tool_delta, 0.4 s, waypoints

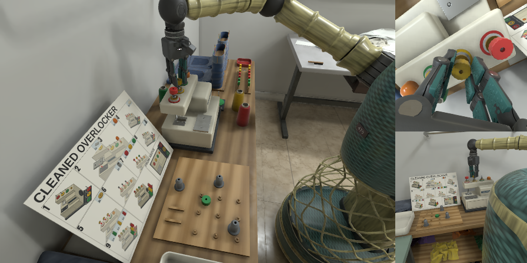R -74 372 719, 0 100 0, -85 0 -53, 26. Base. Camera 617, 0 66 75, 100 0 0

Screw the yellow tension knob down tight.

R501500499500500600494 B500500500
